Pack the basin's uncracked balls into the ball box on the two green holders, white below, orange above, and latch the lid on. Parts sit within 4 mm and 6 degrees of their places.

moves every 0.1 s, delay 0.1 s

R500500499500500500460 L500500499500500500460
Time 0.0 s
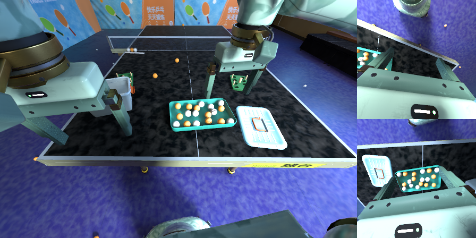C549 R534551322501600500402500482110e601511300 L459546284500600500402500482110e390492261 E490549

R505503500500502500460 L495502500500500500460
R512507500500504500460 L487506501500500500460
R523514500500507500469 L477512502500500500475
R533522500500511500500 L467517503
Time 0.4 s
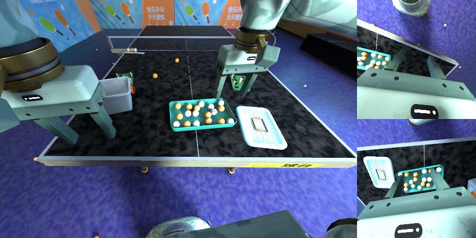C549 R538553322500600500401500486053e603512299 L455548284500600500402500482048e388494260 E490549

R539526500500513500500 L460521504
R541527500500514500500 L457522504
R542527499500515500500 L456522504
R542527499501514500500 L456523504
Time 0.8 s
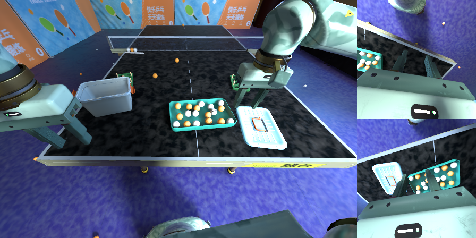C549 R554565322500600499400500506046e616520290 L438557286501600500402501482046e376505252 E490549

R542527500500514499500 L456523504
R541526500500514499500 L456522505
R534523500500512500500 L455522505
R525517500501508500500 L456522505
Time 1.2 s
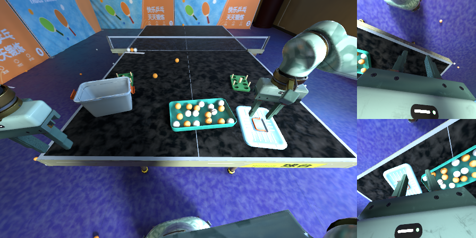C549 R572576322500600500404500527046e626528277 L419567288501600500402501482046e366517240 E490549

R515509500500505499500 L456522505
R506503500500502499500 L457522505
L463518504
L473513503
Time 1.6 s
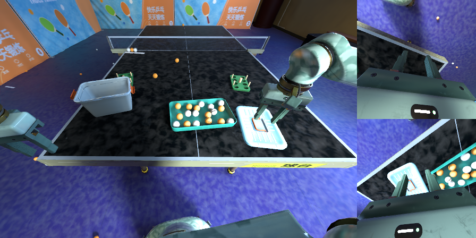C549 R577580322500600500405500532046e629531272 L401577290501600499402500482046e362527229 E490549

L485507502
L494503501
hold
hold
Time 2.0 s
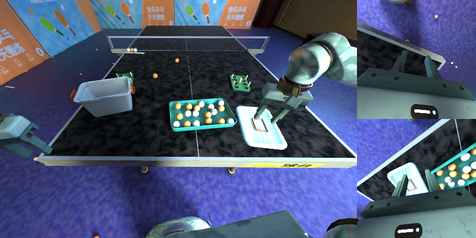C549 R577580322500600500405500532046e629531272 L395580291500600500402500482046e362530226 E490549

hold
hold
hold
L500498500
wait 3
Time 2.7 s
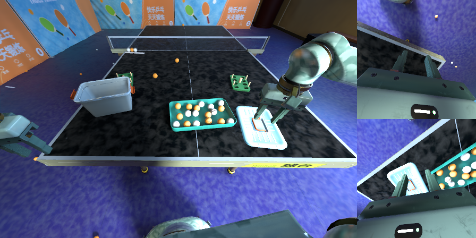C549 R577580322500600500405500532046e629531272 L395580291500600500402500482046e362529226 E490549

E508501
E525504
E540506
E540506
hold
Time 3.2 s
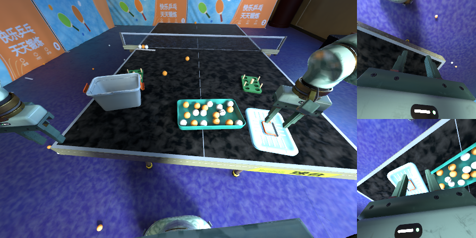C549 R586580314500600500409500542046e633531259 L402579302500600500400500493046e362529241 E496549

hold
hold
L500500499
hold
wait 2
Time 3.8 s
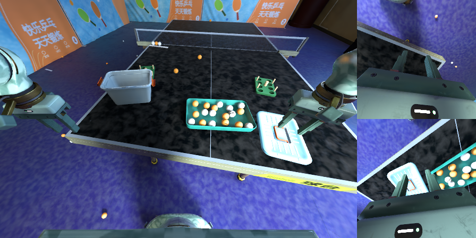C550 R592579308500600500412500548046e634530250 L407579308500600500400500499046e363529250 E500550

B500498502
B501493506
B502485512
B503477519
L502499500 B503470526
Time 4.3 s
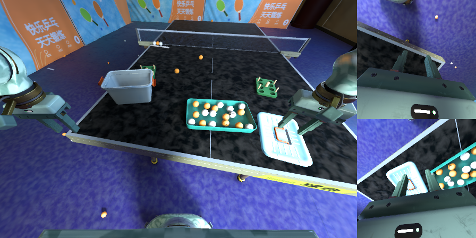C550 R592579308500600500412500548046e635530250 L407579308500600500400500499046e364529250 E500550

B504463533
B506456538
B507451543
B507446546
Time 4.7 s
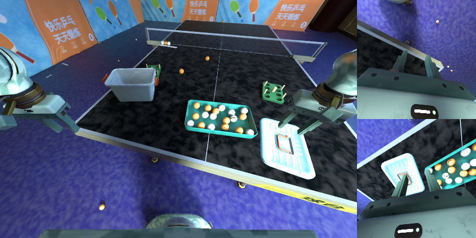C550 R592579308500600500412500548046e635530250 L407579308500600500400500499046e363529250 E500550

B508442550
B509439553
B509437555
B509436555
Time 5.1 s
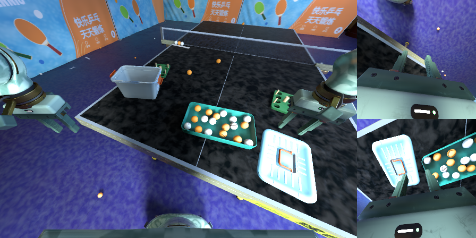C550 R592579308500600500412500548046e635530250 L407579308500600500400500499046e363529250 E500550

B510436555
B510437554
B509439553
B508442551
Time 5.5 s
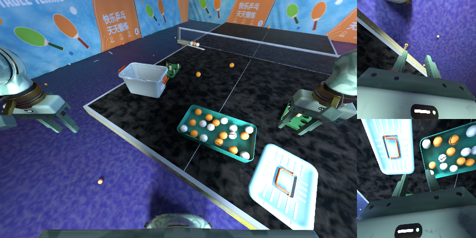C550 R592579308500600500412500548046e634530250 L407579308500600500400500499046e363529250 E500550

B507445547
B507450543
B506456538
B505462533
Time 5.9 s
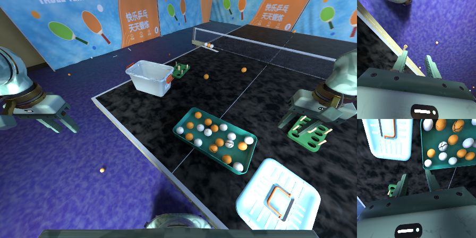C550 R591580308500600500412500548046e634530250 L407579308500600500400500499046e363529250 E500550

B504469527
B503476521
B501484514
B501492507
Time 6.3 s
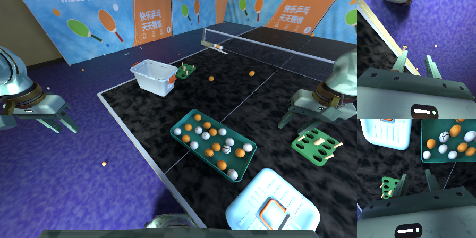C550 R591580308500600500412500548046e634530250 L407579308500600500400500499046e363529250 E500550

hold
hold
hold
hold
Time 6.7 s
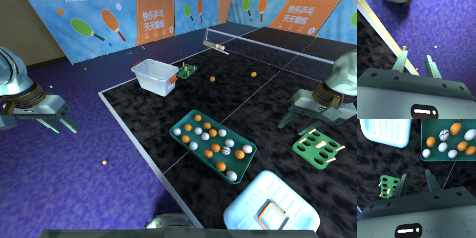C550 R592579308500600500412500548046e635530250 L407579308500600500400500499046e363529250 E500550

R509503500500506500490
R517506502500512500500
R523508502500516500500
R525508502500518500500
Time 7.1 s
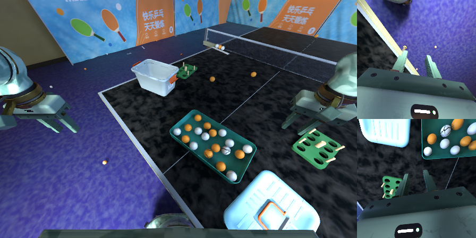C550 R595581308500600500417500555036e635531248 L407579308500600500400500499046e363529250 E500550

R525508502500518500500
R524508503500518500500
R524508503500519500500
R523507502500519500500
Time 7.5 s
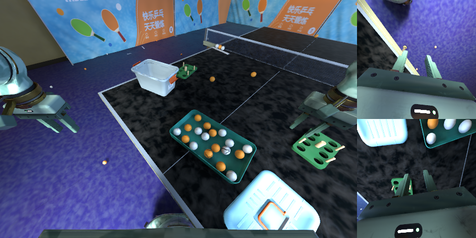C550 R605584310500600500434500575036e636533244 L407579308500600500400500499046e363529250 E500550

R523507502501519499500
R522507502501518499500
R522507502500518500500
R522507503500519500500
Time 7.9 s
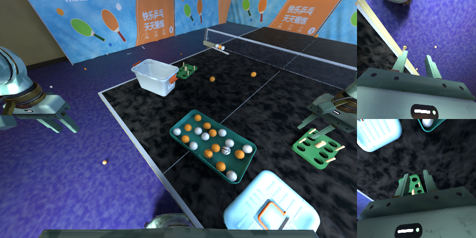C550 R615588311500600500458500591036e636534241 L407579308500600500400500499046e363529250 E500550

R521507503500519500500
R521507502500518500500
R521507502500518500500
R521507502500519499500
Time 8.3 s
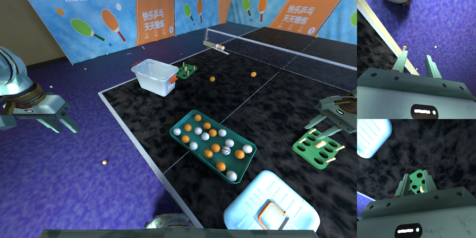C550 R625591312499600500485500599036e637534241 L407579308500600500400500499046e363529250 E500550

R521507502500519499500
R521507502501518500500
R521507502501518500500
R522507502500519500500
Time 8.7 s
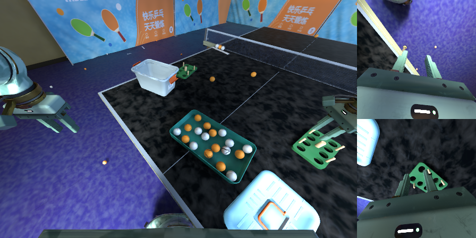C550 R634594313500600500513500599036e637535241 L407579308500600500400500499046e363529250 E500550

R521506503500519500500
R522507503500518499500
R522507502500518499500
R522507502501519500500
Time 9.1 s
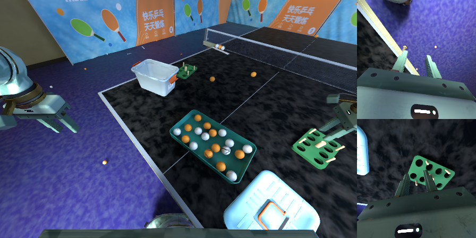C550 R643598314500600500540500592036e636535243 L407579308500600500400500499046e363529250 E500550

R523507502501519500500
R524508503500518499500
R524509503500518500500
R525511503500518500500
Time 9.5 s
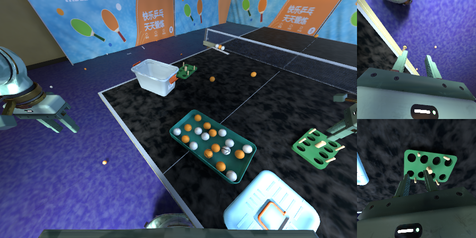C550 R653601316500600500564500577036e636536246 L407579308500600500400500499046e363529250 E500550

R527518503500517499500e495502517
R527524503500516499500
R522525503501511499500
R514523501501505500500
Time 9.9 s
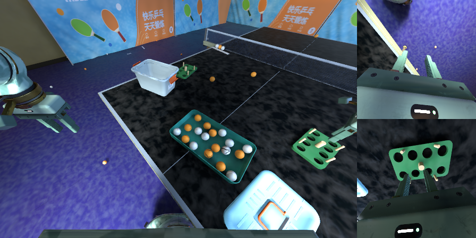C550 R664609317500600500581501558036e633538254 L407579308500600500400500499046e363529250 E500550

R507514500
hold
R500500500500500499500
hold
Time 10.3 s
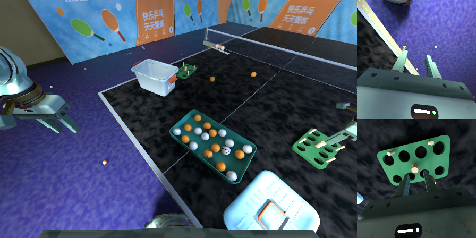C550 R668615318499600500584500555036e632541258 L407579308500600500400500499046e363529250 E500550

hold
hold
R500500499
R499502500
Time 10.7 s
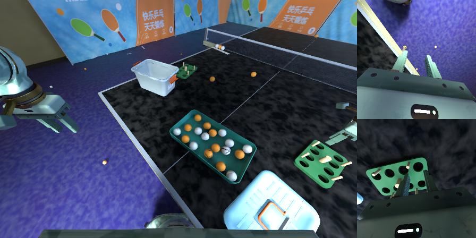C550 R668615318500600500584500554036e632541258 L407579308500600500400500499046e363529250 E500550

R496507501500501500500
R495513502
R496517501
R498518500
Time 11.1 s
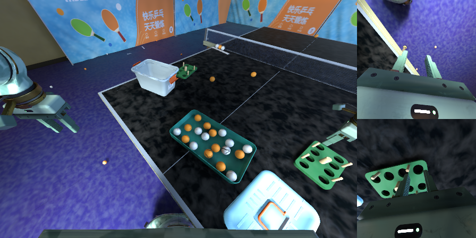C550 R667618318500600500584500554036e631542259 L407579308500600500400500499046e363529250 E500550

R500518500
R500523499499500500465
R500524500
hold
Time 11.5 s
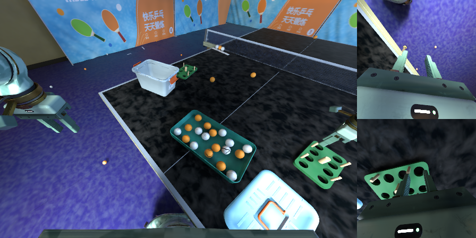C550 R667620319498600502585501553020e632544262 L407580308500600500400500499046e364529251 E500550

R504524499
hold
hold
R504515499
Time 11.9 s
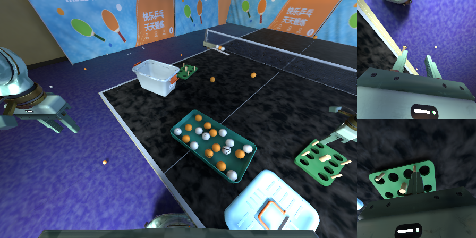C550 R667620320499600502585500553000e632544261 L407580308500600500400500499046e365529251 E500550

R504506498497500499536
R501491493498500499500
R497477486
R490478473
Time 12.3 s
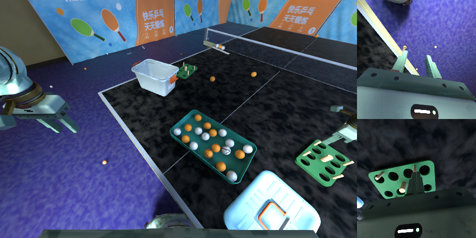C550 R666619317499600500585501553000e632542257 L407579308500600500400500499046e363529250 E500550

R485491464500500499500
R487500468
R491501477
R495501488
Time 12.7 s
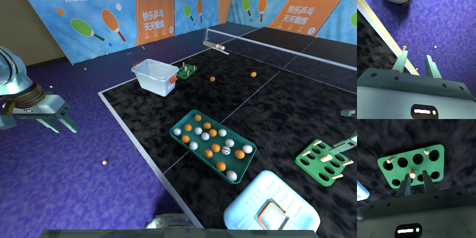C550 R661614305501600500585499553036e637538240 L407579308500600500400500499046e363529250 E500550

R498500495
hold
R500500499
hold
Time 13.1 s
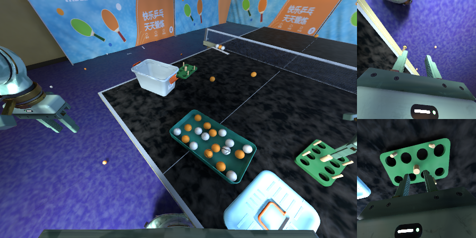C550 R660614302500600500585500553036e637537236 L407579308500600500400500499046e363529250 E500550

hold
hold
R500508499500501500500
R500515498500502500500
R499519498
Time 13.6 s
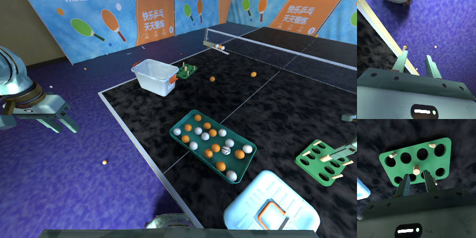C550 R660616302500600500585500552036e637537237 L407579308500600500400500499046e363529250 E500550

R499519499
R500519499
R500516500
R500510499
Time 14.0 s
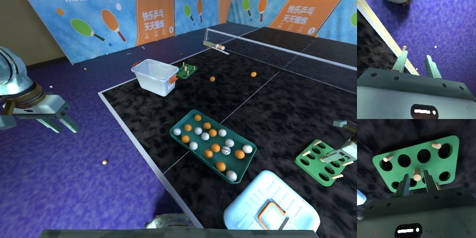C550 R660624301500600500586500552036e637539239 L407579308500600500400500499046e363529250 E500550

hold
hold
R500499500500500500464
hold
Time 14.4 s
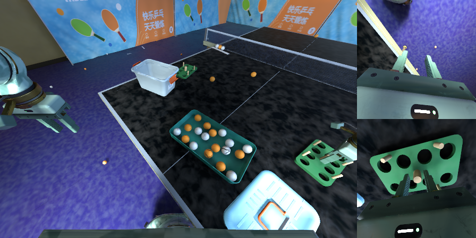C550 R660626301500600500586500552030e636539240 L407579308500600500400500499046e363529250 E500550

R500500500
hold
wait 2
R500490500
R500478500
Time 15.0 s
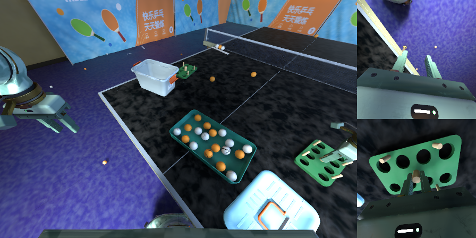C550 R660626301500600500586500552019e636539240 L407579308500600500400500499046e363529250 E500550

R499463499
R497452500
R489450506
R480456513
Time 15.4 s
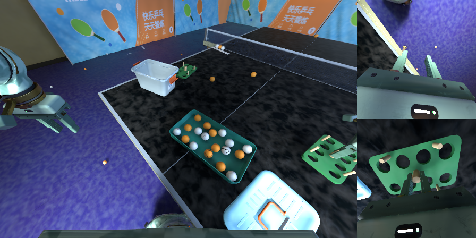C550 R659612301500600500586500552019e637537235 L407579308500600500400500499046e363529250 E500550

R468471521
R459486527
R454496529
R454499529
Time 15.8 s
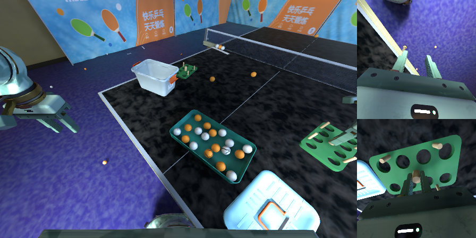C550 R647599309500600500586500552019e637536238 L407579308500600500400500499046e363529250 E500550

R454500529e495497529
R454500529e492498532
R454499530e490499533
R454501528
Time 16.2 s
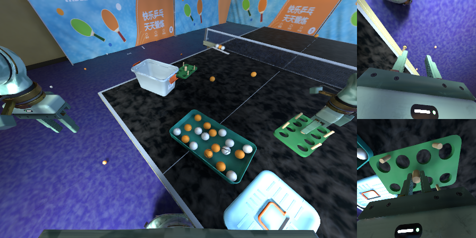C550 R627599322500600500586500552019e634535251 L407579308500600500400500499046e363529250 E500550

R454500529
R454500529
R454500528
R455500528501500501500
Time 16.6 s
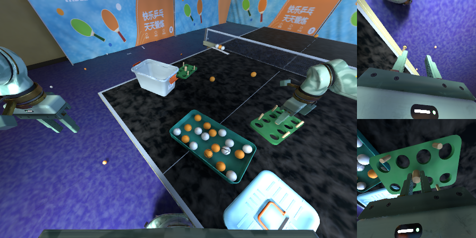C550 R607600335500600499586500552019e628536266 L407579308500600500400500499046e363529250 E500550

R455500529
R455500529
R455500528
R457499526
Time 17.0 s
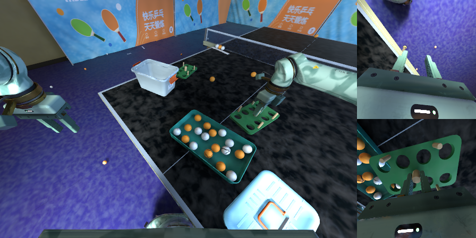C550 R588601347500600500586500551019e617538281 L407579308500600500400500499046e363529250 E500550

R465499521
R476499515
R488499508
R496499502
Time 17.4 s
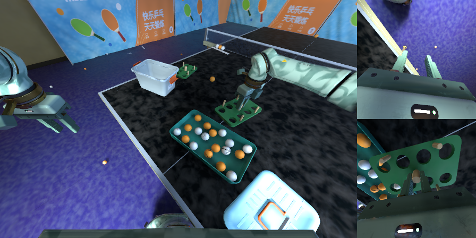C550 R573601357500600500586500552019e605538292 L407579308500600500400500499046e363529250 E500550

hold
R500499499
hold
hold
R500500500500506500500
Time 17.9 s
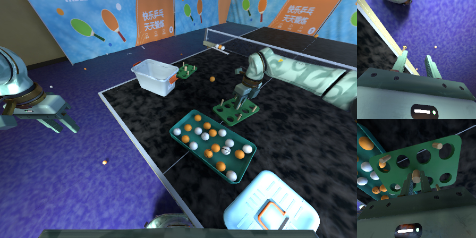C550 R572601357500600500586500552019e604539293 L407579308500600500400500499046e363529250 E500550

R500500500500513500500
R500500500500517500500
R500501500500518500500
R500501499500518500500
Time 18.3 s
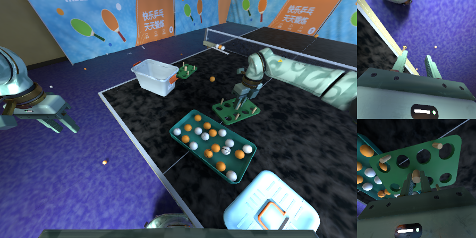C550 R572601358500600500593500537019e604539293 L407579308500600500400500499046e363529250 E500550

R500501499500518500500
R500501499500518500500
R500502500500518500500
R500503500500518500500
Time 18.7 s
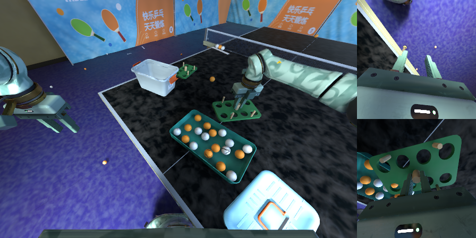C550 R572602358500600500599500511019e604541293 L407579308500600500400500499046e363529250 E500550

R500502500500518500500
R500502500500519500500
R500503499500519500500
R500505499500518500500
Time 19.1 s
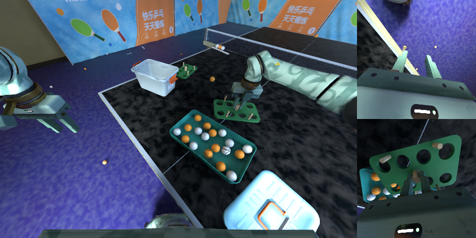C550 R572604358500600500599500483019e604542293 L407579308500600500400500499046e363529250 E500550

R500505500500518500500
R500505500500518500500
R500507499500518500500
R500511500500518500500
